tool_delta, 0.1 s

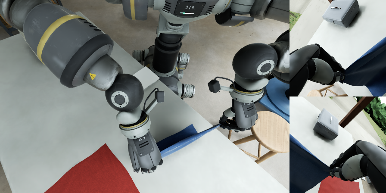R 31 389 36, 5 99 -11, 41 -12 -90, 0, tips 13 33 105, 19 44 106, 3 40 105, -10 38 103, -24 40 91. L 255 388 135, -5 99 13, -41 -13 90, 0, tips 11 -34 105, 17 -44 106, 2 -42 106, -10 -39 103, -23 -40 91. Camera 595, 4 87 50, 100 -4 0

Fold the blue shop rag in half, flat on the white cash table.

R500528532494499500500t502527487i496483492m502494497r500500500l500501500 L500465525517500500500t505475488i499516493m502507496r500499500
